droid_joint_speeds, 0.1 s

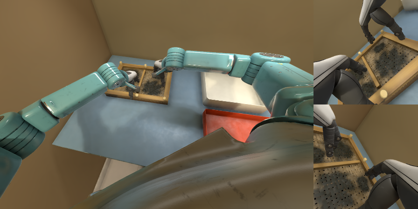R joints 62 51 -72 107 32 -68 66, 542 -251 96, 5 0 -100, 99 -10 5, 96, tips 15 -7 124, 23 104 125, 6 105 125. L joints 72 5 -83 77 39 -58 44, 533 -98 92, 4 -3 -100, -81 58 -5, 96, tips 15 8 124, 23 -102 126, 6 -104 125. Torso joints 338. Base. Head -26 57. Camera 120 -30 560, 49 -23 -84, -44 -90 0

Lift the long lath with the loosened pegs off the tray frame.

[0.00, 0.00, 0.00, 0.00, 0.00, 0.00, 0.00, 0.25, 0.002, 0.033, 0.001, -0.001, -0.037, 0.001, 0.000, -0.034, 0.000, -0.03, 0.03, -0.01, -0.03, 0.00, 0.06, -0.04, 0.25, 0.001, -0.028, -0.002, 0.000, 0.014, -0.004, 0.000, 0.037, 0.000, 0.000, 0.000, 0.000, 0.00, 0.00, 0.00]
